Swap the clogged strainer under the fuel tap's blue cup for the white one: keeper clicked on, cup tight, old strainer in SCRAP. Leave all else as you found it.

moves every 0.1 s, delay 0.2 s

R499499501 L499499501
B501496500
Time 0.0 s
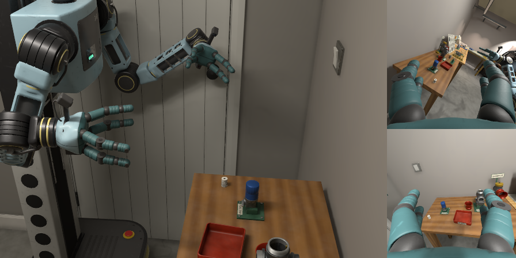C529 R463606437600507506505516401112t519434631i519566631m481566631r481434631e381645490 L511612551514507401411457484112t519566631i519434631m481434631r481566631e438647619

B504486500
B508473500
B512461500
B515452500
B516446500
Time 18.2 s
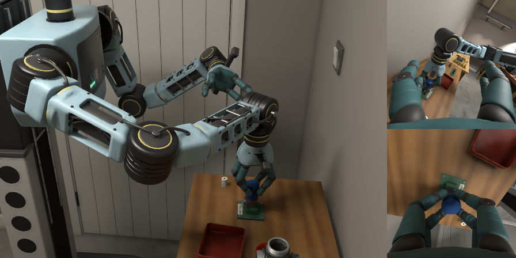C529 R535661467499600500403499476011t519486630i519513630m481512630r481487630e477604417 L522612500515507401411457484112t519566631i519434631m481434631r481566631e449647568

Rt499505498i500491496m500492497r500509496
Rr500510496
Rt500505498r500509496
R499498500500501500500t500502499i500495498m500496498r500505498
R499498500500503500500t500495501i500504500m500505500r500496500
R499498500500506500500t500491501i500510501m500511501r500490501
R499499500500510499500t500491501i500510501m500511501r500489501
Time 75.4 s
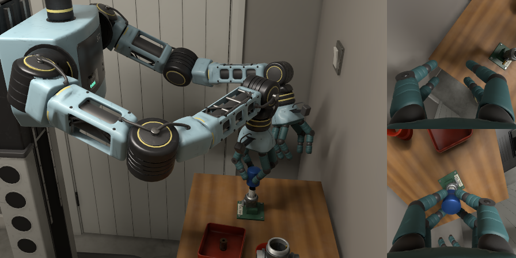C529 R536651467500600500419500559011t518486630i519513630m481512630r481487630e478602417 L568655499521589460412499452050t519533631i519467631m481467631r481533631e488614556

R499516500
R499512500500501500500
R499507501500505500500
R499503501500510500500
R499502501500518500500t500506498i500492498m500494498r500508497
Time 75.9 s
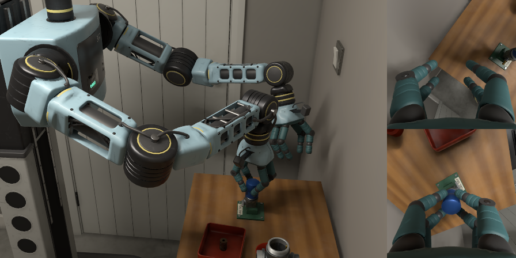C529 R535660467500600500419500559011t518486630i519513630m481512630r481487630e477606417 L568655499521589460412499452050t519533631i519467631m481467631r481533631e488614556

R499502500500527500500t500507498i500491497m500493497r500509497
R499501500500541500500i500490496m500491496r500510496
R498500500500553500500i500489496m500490496e500504503
R498500500500560500500
R498500500500563500500 L498499500
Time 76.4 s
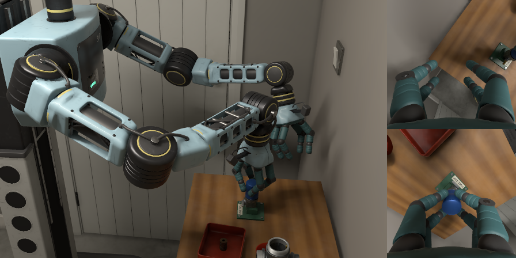C529 R535661467500600500443500582010t519487630i519513630m481512630r481488630e476607418 L568655500521589460412499452050t519533631i519467631m481467631r481533631e488613556

R499500500500564500500
R499500500500564500500
R499500500500563500500
R498500500500563500500
R499500500500563500500e499507505
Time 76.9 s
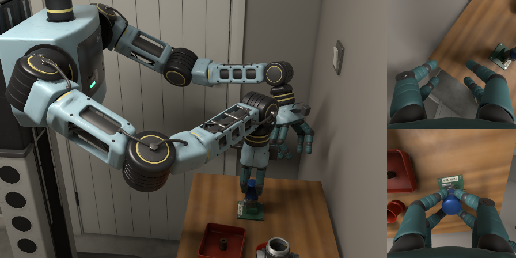C529 R535661467500600500526500597009t519487630i519513630m481512630r481488630e476611419 L568655499521589460412499452050t519533631i519467631m481467631r481533631e488614556

R499500500500563500500
R499500500500563500500
R499500500500563500500
R499500500500563500500
R499500500500563500500
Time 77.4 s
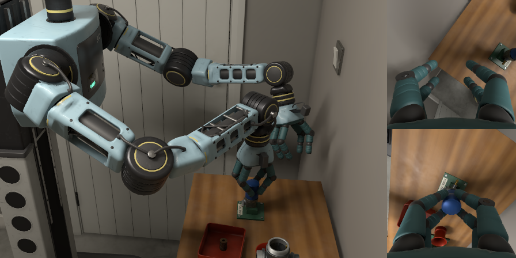C529 R535661467500600500598500521009t519487630i519513630m481512630r481488630e474615421 L568655499521589460412499452050t519533631i519467631m481467631r481533631e488614556

R499500501500563500500
R499500501499563500500e498507508
R499500501499562500500
R499500500500562500500
R499500501500563500500
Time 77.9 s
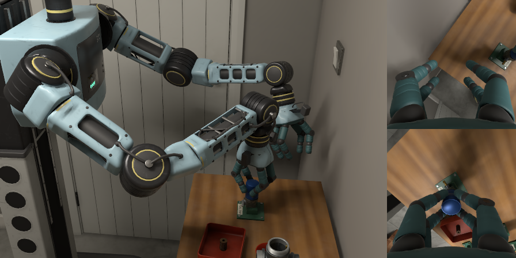C529 R535661467500600501578501437009t519487630i519512630m481512630r481488630e473619425 L568655499521589460412499452050t519533631i519467631m481467631r481533631e488614556

R499500500500563500500
R499500501499563500500
R499500500499559500500
R499500501499541500500
hold
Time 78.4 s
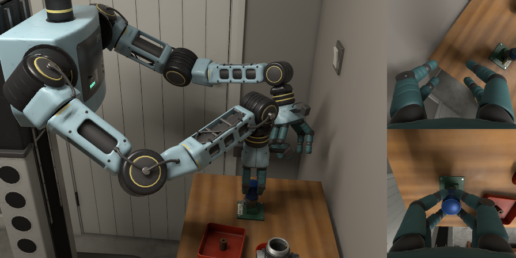C529 R535661467500600501480501402009t519487630i519512630m481512630r481488630e471624429 L568655499521589460412499452050t519533631i519467631m481467631r481533631e488614556

hold
R499500500
R499500500500500500500
Rt500504498i501492497m500493497r501507497
R499500500500499500500t500501499i500497499m500498499r500502499
R499500500500497500500t500499500i500501500m500501500r500499500
R499500500500494500500t500497500i500503500m500503500r500497500e502496496
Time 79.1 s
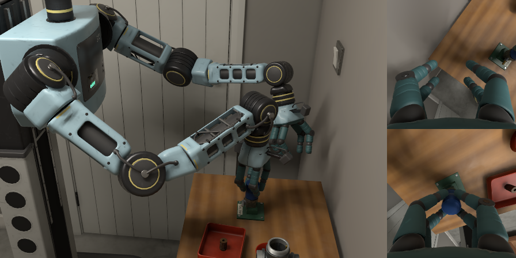C529 R535661467500600500447500415009t519487630i519512630m481512630r481488630e470626432 L568655499521589460412499452050t519533631i519467631m481467631r481533631e488614556

R499500500500489500500t500495500i500505500m500505500r500495500
R499499500500483500500t500490500i500510500m500510500r500490500
R499499500500475500500t499490501i500511501m500512501r500489501
R499498501501460500500t499494501i500507501m500508501r500493501
R499498500501447500500t500499501m500503501r500497501
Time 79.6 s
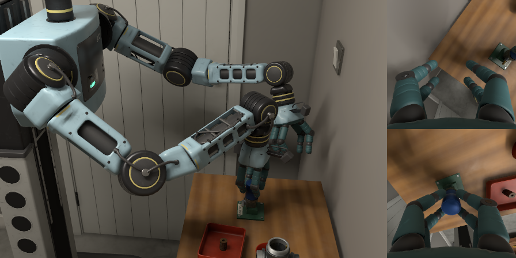C529 R535661467500600500458500409020t519481630i519517630m481517630r481483630e470625430 L568655499521589460412499452050t519533631i519467631m481467631r481533631e488614556

R499498500500438500500t500501500i500500501
R499498500500436500500i500499500r500501500
R499498500500435500500i500499500e506486489
R499498500501435500500
R499499500501435500500
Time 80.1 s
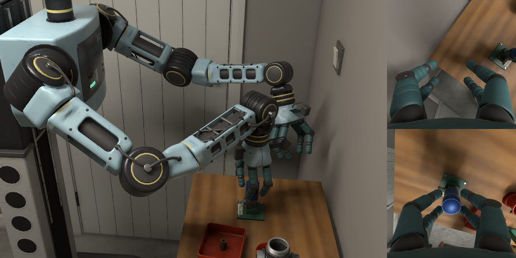C529 R535661467500600500536500407031t519476631i519524632m481524631r481476631e472621427 L568655499521589460412499452050t519533631i519467631m481467631r481533631e488614556

R499499500501435500500
R499499500500435500500
R499499500500435500500
R499499500500435500500
R499499501501435500500
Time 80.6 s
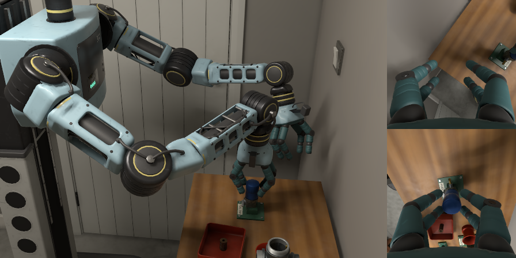C529 R535660467500600500599500483031t519477631i519523631m481524631r481477631e474616422 L568655499521589460412499452050t519533631i519467631m481467631r481533631e488614556

R499499500500434500500
R499500500500435500500e505488496
R500499500500435500500
R499499500500435500500
R499499500500435500500
